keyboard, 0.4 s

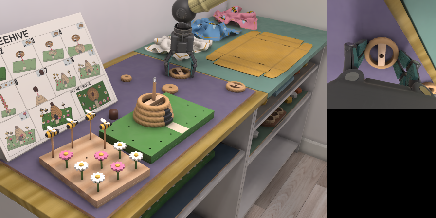R 91 630 1413, 0 100 -1, 100 0 -3, 80. Camera 1414, 2 49 87, 100 -5 0

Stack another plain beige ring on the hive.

> r15 s1 x11
